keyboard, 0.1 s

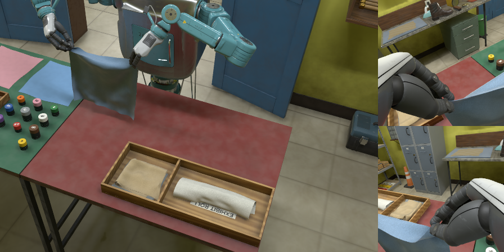R -391 940 1349, 74 65 -18, -24 0 -97, 0, tips 15 44 123, 21 54 125, 4 54 125. L -145 940 1260, -38 91 16, 41 0 91, 0, tips 15 -39 125, 23 -50 126, 5 -49 126. Base. Camera 2025, 4 70 71, 100 -6 0

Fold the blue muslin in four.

-
